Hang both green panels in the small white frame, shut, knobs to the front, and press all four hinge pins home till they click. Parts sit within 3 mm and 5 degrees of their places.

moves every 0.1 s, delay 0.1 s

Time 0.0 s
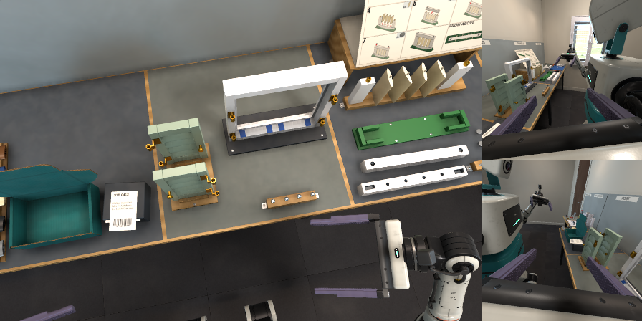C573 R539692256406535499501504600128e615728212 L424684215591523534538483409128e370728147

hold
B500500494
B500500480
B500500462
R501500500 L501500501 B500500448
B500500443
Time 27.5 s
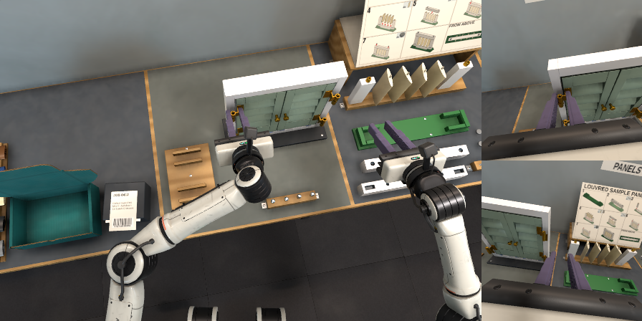C573 R588703336485554583598500518030e620706220 L497709348484552584598500518021e444690254

hold
hold
hold
hold
R488509498 L500501486
R475518495 L500501471500500500521
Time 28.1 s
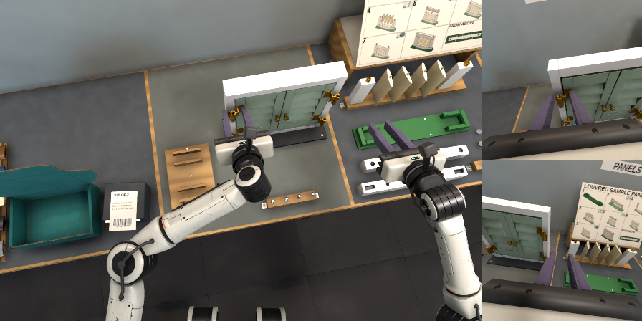C573 R588703336485554582598500518030e620706220 L496709348484551584598500519038e444690254

R466523491 L488498465
R463525489 L473497466499500500540
R461528486 L461496470498500500540
R461528484500500500500 L456496474498499500540
R462527483 L454496475498499500540
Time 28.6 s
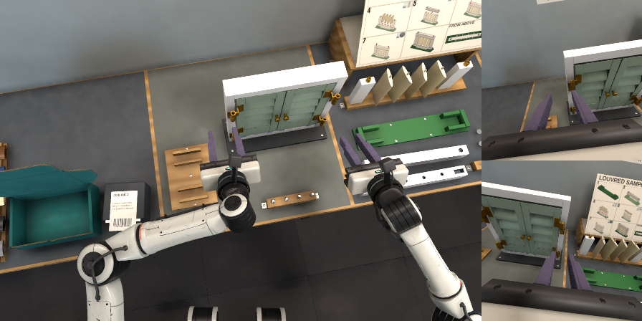C573 R570716331485554583598500518030e621711220 L487708332485551584598499518061e426690254

R463527482e496509504 L454496476498500500540
R464528480e495509505 L454496476498500500540
R464527478e494510506 L454496476498500501536
R465526477e492511508 L455496476
R466525476 L457496477498499500500
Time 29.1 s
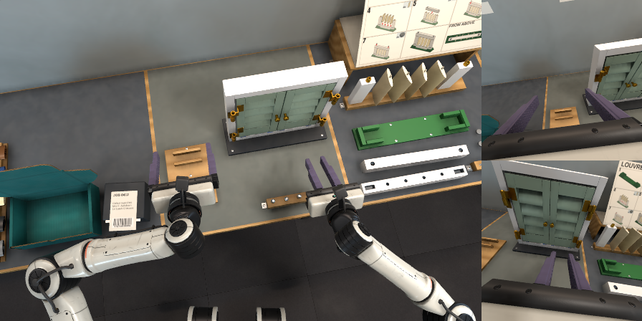C573 R550731320485554583598500518030e618716222 L462705318486553584599500517119e402691246

R466526474 L466497482
R468525472 L477498488
R470524471 L488500494
R472522471
R479517476
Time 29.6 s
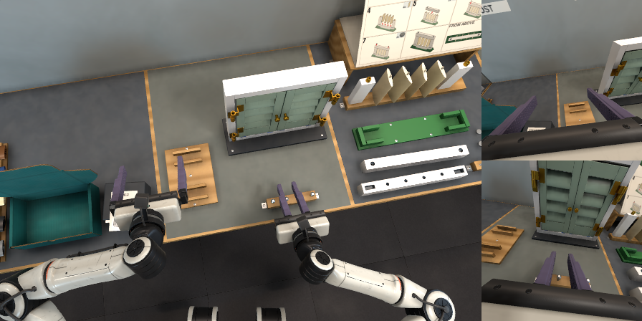C573 R532744305485554583598500518030e612725227 L446703310485554583598500518128e388692237

R487511483
R493506491
hold
hold
hold
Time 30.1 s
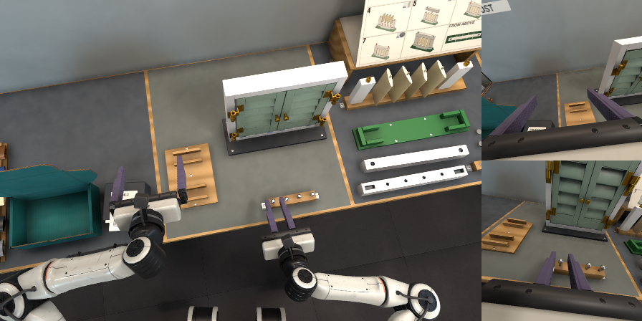C573 R525750297485554583598500518030e607729230 L446703310485554583598500518128e388692237

hold
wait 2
R500510504
R499520507e500506497
R499521505e500506497
R500516502
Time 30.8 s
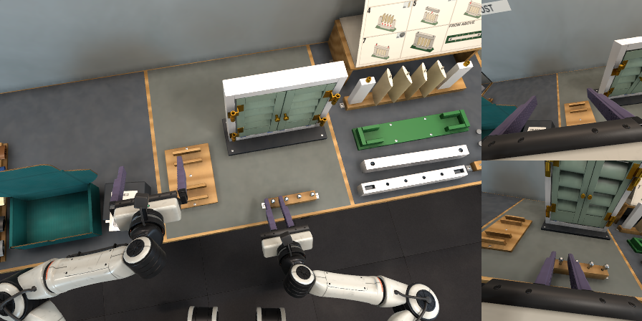C573 R525755299485554583598499518030e607731229 L446703310485554583598500518128e388692237

R500509500
hold
R500500500
R500500500500500500470
hold
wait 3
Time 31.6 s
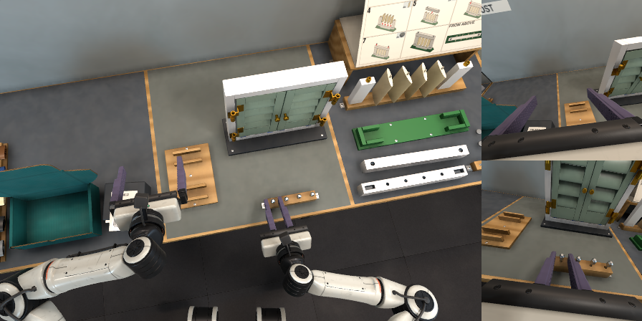C573 R525759299485554583598500518030e608733228 L446703310485554583598500518128e388692237

hold
hold
hold
R500486500
R500471501
R498465503
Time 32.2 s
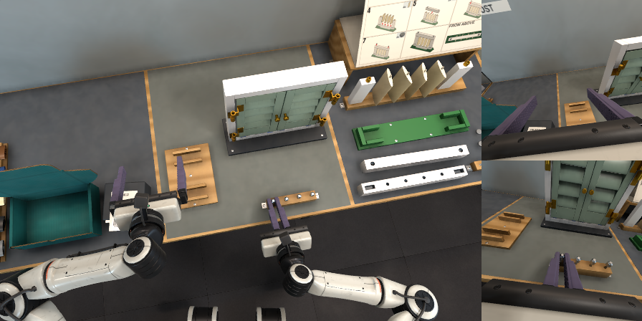C573 R525756299485554583598500518011e607732229 L446703310485554583598500518128e388692237

R495465506
R490463516
R484462526e479479523
R480461530e473476525
R479460530
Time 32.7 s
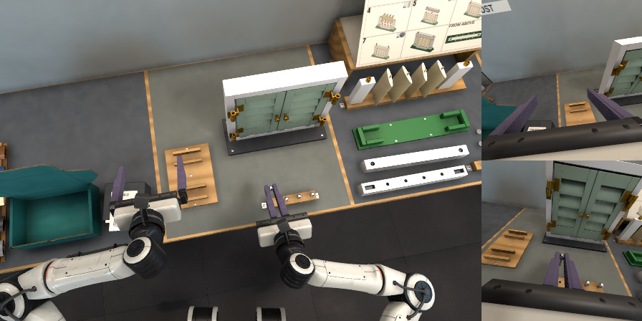C573 R520736306485555582598500518011e601722238 L446703310485554583598500518128e388692237

R479459530
R479458530501500501500
R478458529
R478457528
R479457528
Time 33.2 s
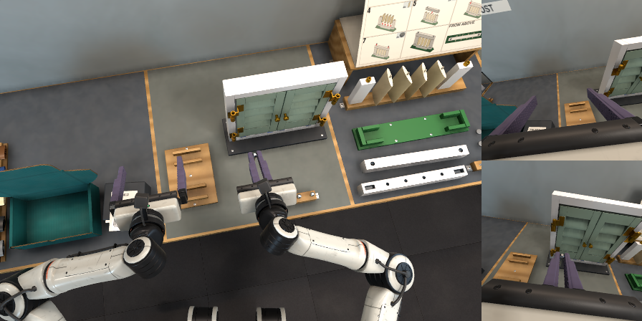C573 R508714323485555582598500518011e584709249 L446703310485554583598500518128e388692237

R480458529501500500500
R481462533
R482469536
R488482533
R494494527
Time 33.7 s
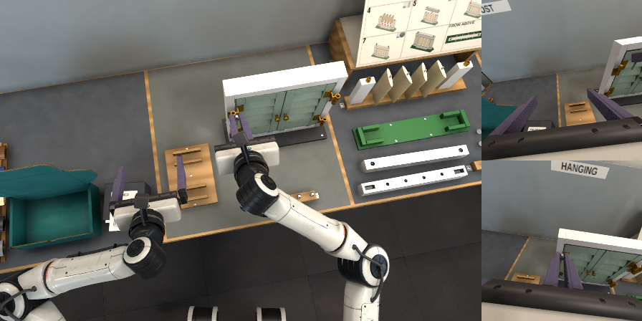C573 R497693340485555582598500518011e564693252 L446703310485554583598500518128e388692237

R498500516
hold
hold
hold
hold
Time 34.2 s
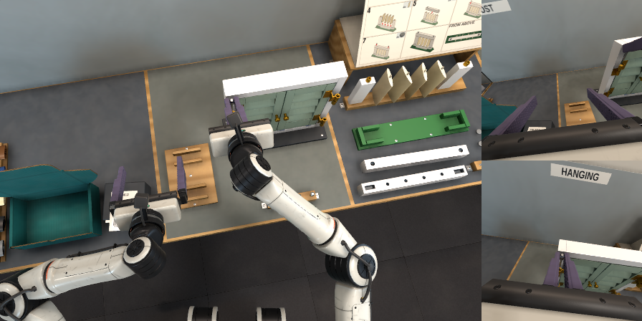C573 R495691347485554583598500518011e559691252 L446703310485554583598500518128e388692237

hold
hold
R501507502
R501514503
R501516503
R500513501
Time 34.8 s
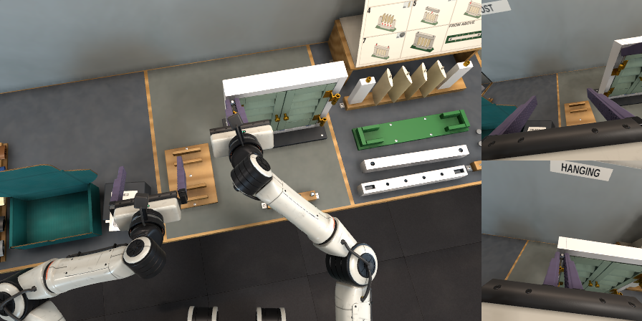C573 R496695348485554583598500518011e559693253 L446703310485554583598500518128e388692237

R499513499
R499514499
R499513499
R500511499
R500507500
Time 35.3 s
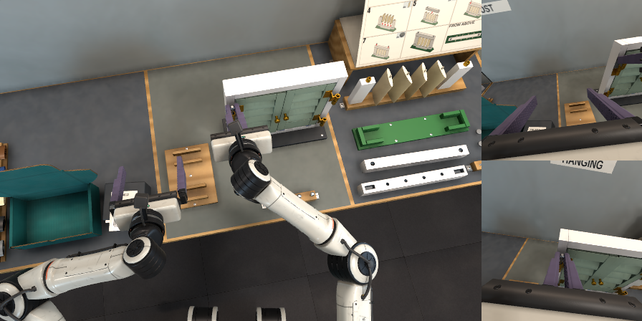C573 R495702347485553583598500518011e561698253 L446703310485554583598500518128e388692237

R500504500
hold
hold
R500503500499500500510
hold
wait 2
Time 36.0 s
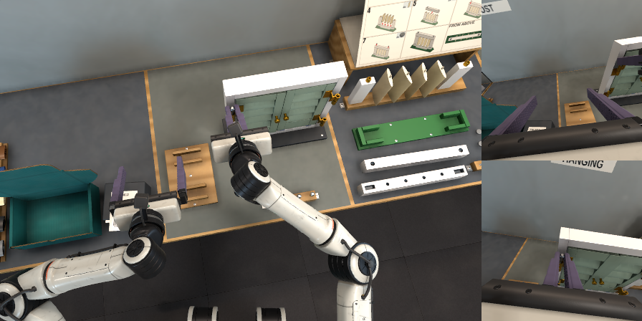C573 R495703347485553583598500518020e562699253 L446703310485554583598500518128e388692237

R500493500501500500500
R500484500504500501500
R500480500506500501500
R500483500506500501500
R500490500505500501500
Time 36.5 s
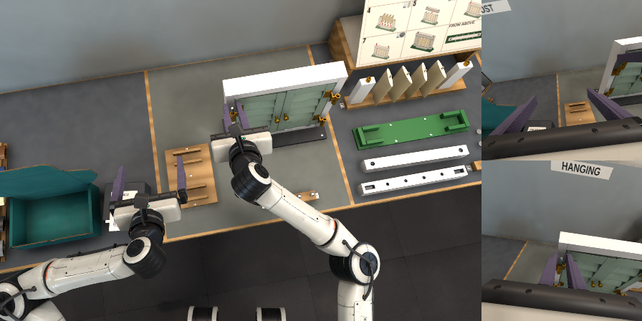C573 R495698347485549586598500518021e562697253 L446703310485554583598500518128e388692237

hold
hold
R500500501
R500500500500500500479
hold
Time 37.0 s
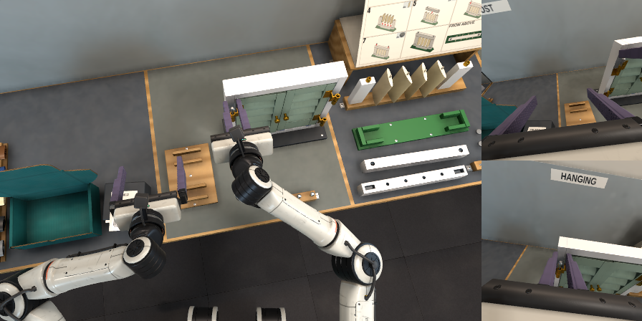C573 R495695348484545588598500518021e564698253 L446703310485554583598500518128e388692237

R500500500
hold
hold
hold
R500503500
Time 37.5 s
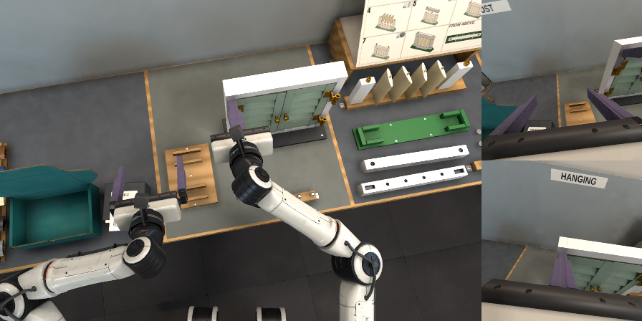C573 R495695347484545588598500518000e564698253 L446703310485554583598500518128e388692237

R500508500
R500512500
R500515500
R501518501
R501518501
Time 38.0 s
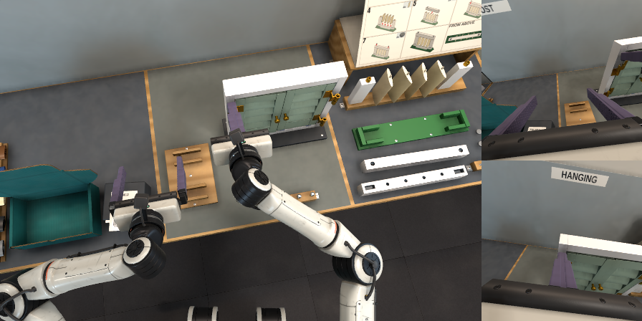C573 R495699347484545588598500518000e565700253 L446703310485554583598500518128e388692237

R500514501
R500512501
hold
hold
R501500499
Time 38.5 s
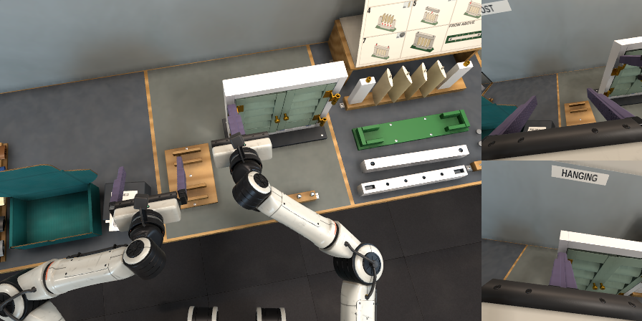C573 R495701347484543589598500518000e566702253 L446703310485554583598500518128e388692237

R503492493497500499510
R507493480498500500507
R514503466499500500510
R521520467498500499500
R524533474498500499517
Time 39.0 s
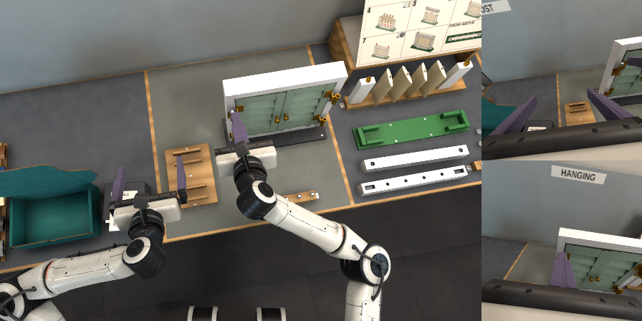C573 R498700339484545588598500518001e571702252 L446703310485554583598500518128e388692237

R525538476498500500500
R526539475497500500514
R526538475497500499500
R526538475497500499520
R526537474
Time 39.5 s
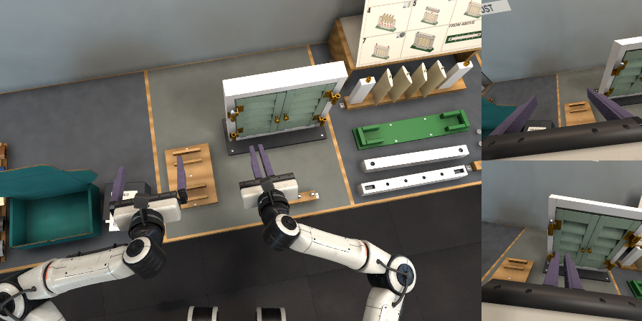C573 R512719324484549586598500518022e589714246 L446703310485554583598500518128e388692237

R526536473498500500500
R525536472497500500500
R525535471497501499500e529511474
R525533471498501499500
R523531472498500500500
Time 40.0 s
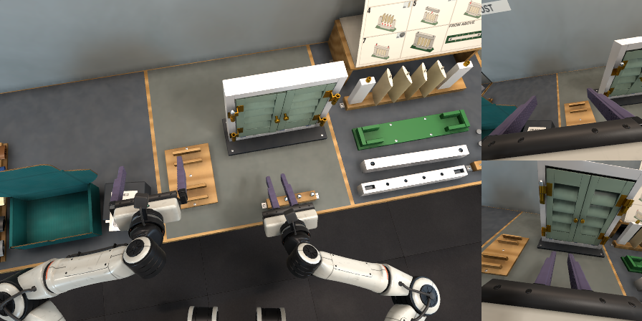C573 R526739309485552584598500518030e606724233 L446703310485554583598500518128e388692237

R518525477498500500500
R512516484
R506508492
R502503498
hold
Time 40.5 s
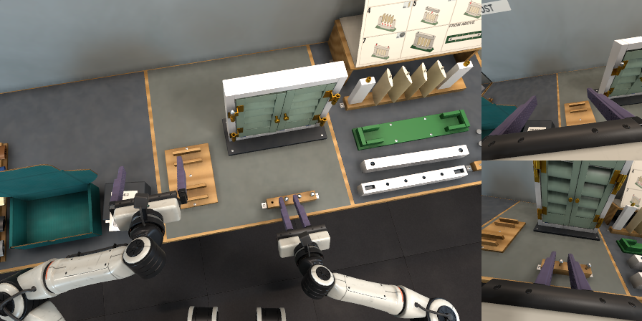C573 R535750298485553583598500518030e616727221 L446703310485554583598500518128e388692237

hold
hold
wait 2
R500510504
R499520507
R499521506
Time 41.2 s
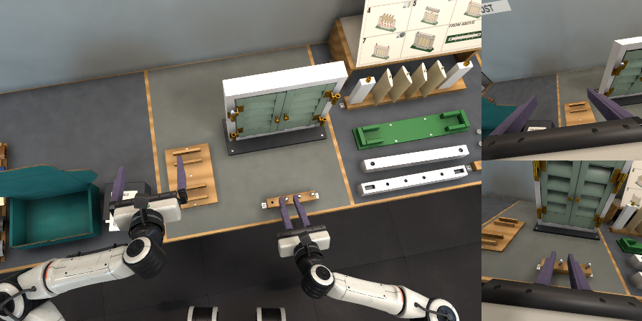C573 R535752299485554583598500518030e616728221 L446703310485554583598500518128e388692237

R499516502
R500508500
R500503500
hold
R500500500500500500470
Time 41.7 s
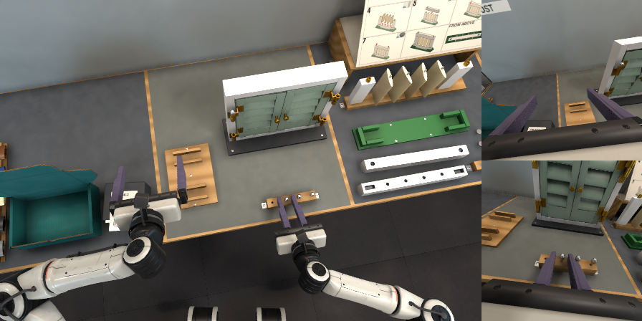C573 R534759301485554583598500518030e615731220 L446703310485554583598500518128e388692237

hold
hold
hold
hold
hold
R500486500
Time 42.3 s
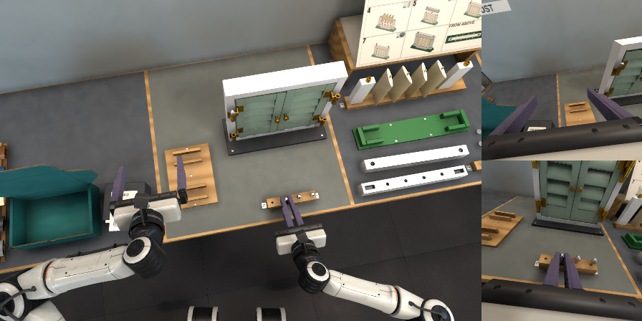C573 R534759301485554583598500518011e615731220 L446703310485554583598500518128e388692237

R500473501e500485508
R497468502
R493469507
R483474518499500500500
R473479529
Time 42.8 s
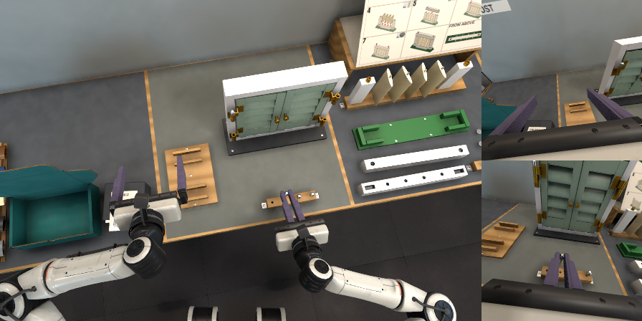C573 R532744303485554583598500518011e614725225 L446703310485554583598500518128e388692237

R467483534
R465484535
R464485535
R464485535e460487525
R464484534500500500500
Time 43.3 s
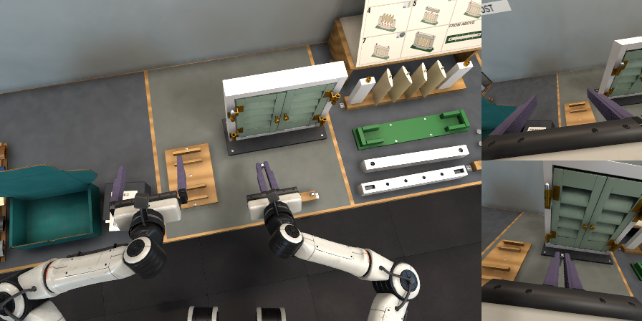C573 R514735322485555582598500518011e594722242 L446703310485554583598500518128e388692237

R465484535
R468488538
R474491540501499500500
R483495534
R491499526
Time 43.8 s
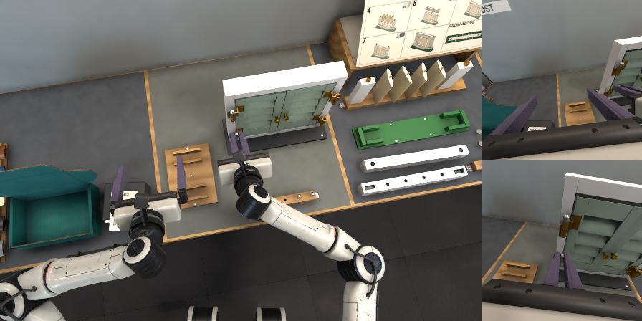C573 R497729342485556581598500518011e571714252 L446703310485554583598500518128e388692237

R497501514
R500501505
hold
hold
hold
hold
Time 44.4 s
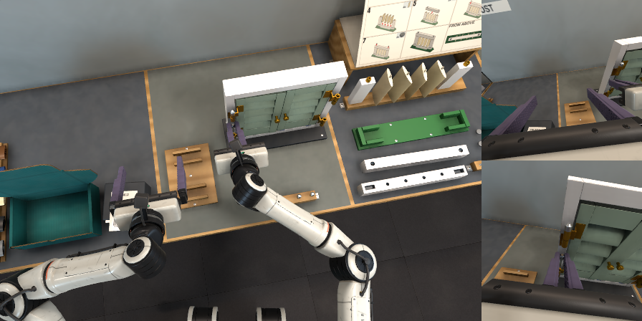C573 R495729347485555582598500518011e566713253 L446703310485554583598500518128e388692237

hold
R501508500
R501515500
R500516500
R500513500
R500514500
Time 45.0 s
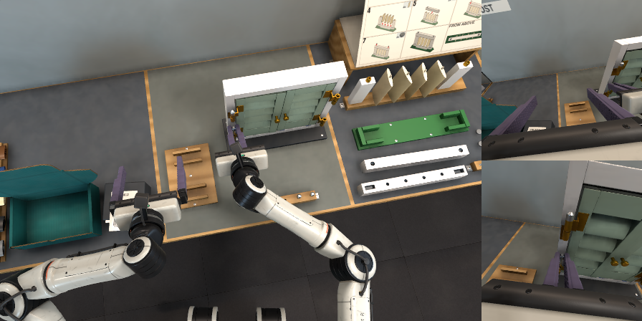C573 R495734347485555582598500518011e567715252 L446703310485554583598500518128e388692237

R500515500
R500513500
R500511500499500500500
R500509500
hold
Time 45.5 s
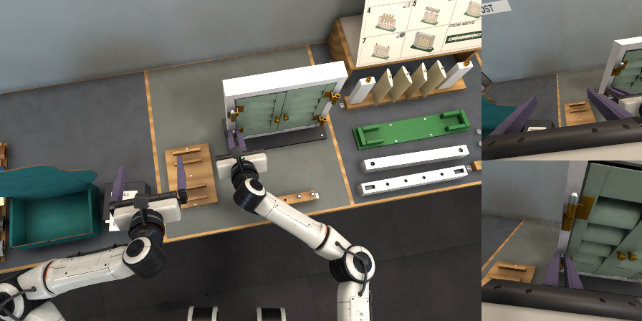C573 R495740347485555582598500518011e567719252 L446703310485554583598500518128e388692237

hold
R500504500499500499510
hold
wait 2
R499494500502500501500
R499484500505500501500
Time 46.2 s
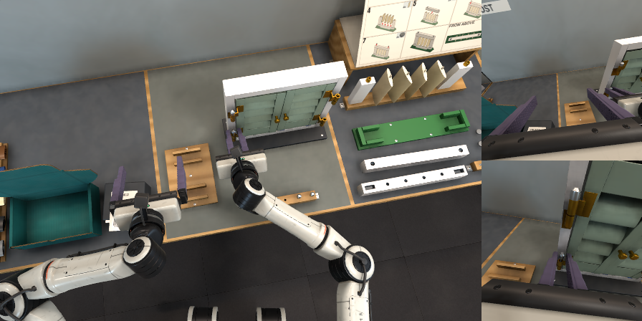C573 R495741347485556582598499518021e567719252 L446703310485554583598500518128e388692237

R500480500507500501500
R500483500507500502500
R500490501506500501500
hold
hold
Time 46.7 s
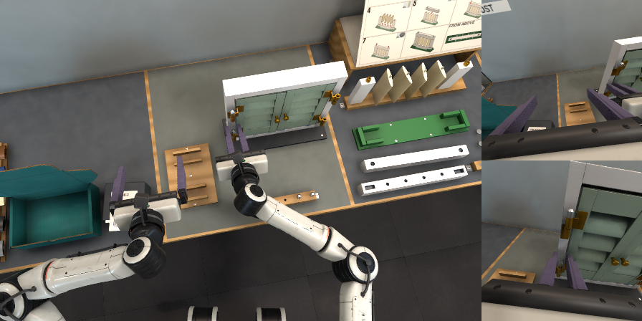C573 R495733347484546587598500518021e569719251 L446703310485554583598500518128e388692237

hold
R501500500500500500479
hold
hold
hold
hold
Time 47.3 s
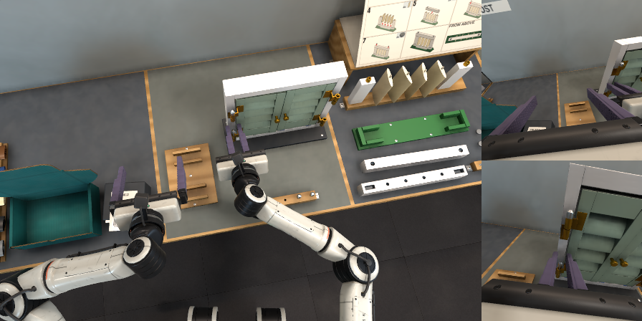C573 R495733347484545588598500518021e570719251 L446703310485554583598500518128e388692237

hold
R499503500
R499508500
R500512500
R501517499
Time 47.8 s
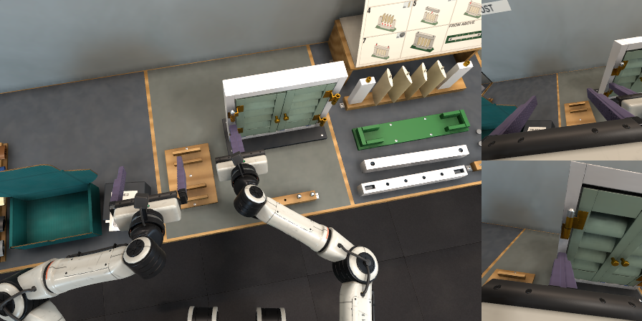C573 R495734347484545588598499518000e569720251 L446703310485554583598500518128e388692237

R501521500
R501523500
R501518500
hold
hold
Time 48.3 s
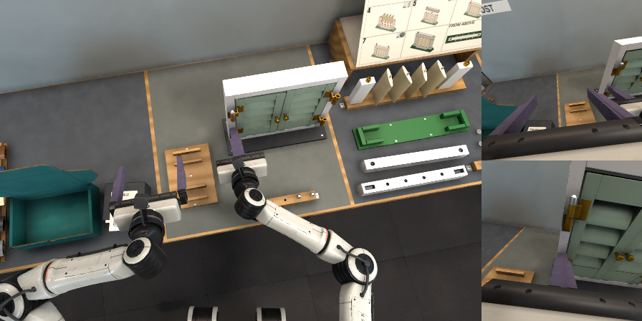C573 R495738347484543589598500518000e570723251 L446703310485554583598500518128e388692237

hold
R501501496
R504491491497500500510
R512489479498500500507
R523495467498500500513e532499492
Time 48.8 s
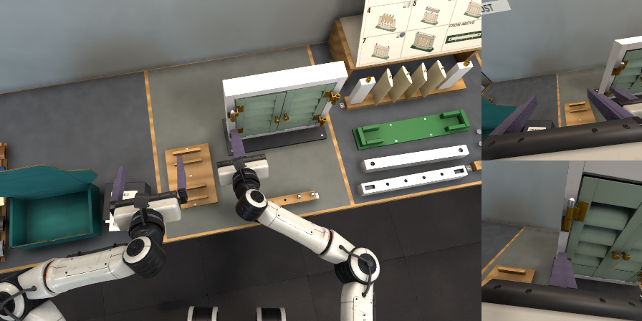C573 R496736344484545588598500518000e571722251 L446704310485554582598500518128e388692237

R535506467e542503486
R544513473498500499516
R547515475497500499500
R547514475497500500524
R546514474497501500500
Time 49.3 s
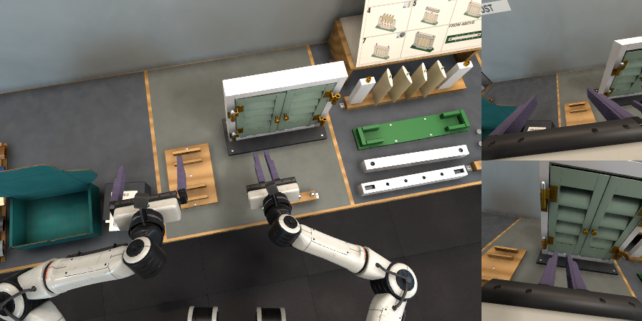C573 R518740328484548586598500519028e593724242 L446703310485554583598500518128e388692237

R545513472497501499500
R544513471497500499500
R544513470e539493459
R543512469498500500500e538488455
R540511468497500500503
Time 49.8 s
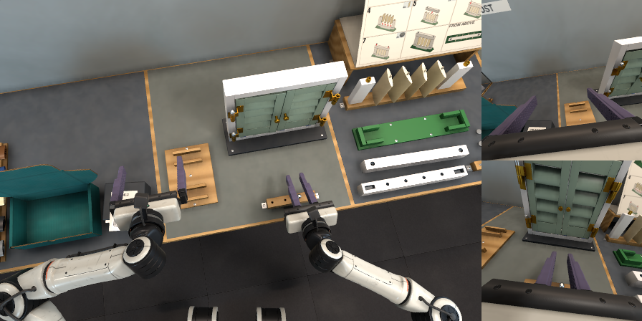C573 R542747312484551584598500518028e616724223 L446703310485554583598500518128e388692237

R531508474
R520505482499500499500
R510503491
R503501497
hold
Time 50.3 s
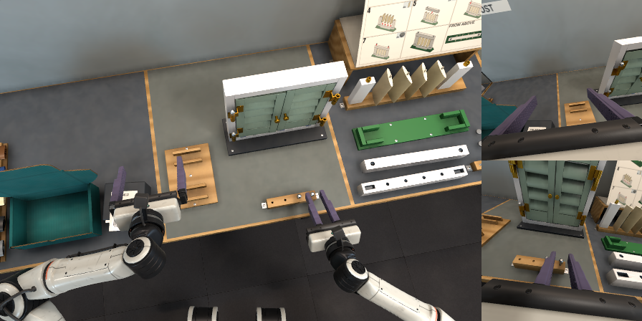C573 R554750302485553583598500518031e627719205 L446703310485554583598500518128e388692237

hold
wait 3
R500511504
R499521508
R499521507
R500515503
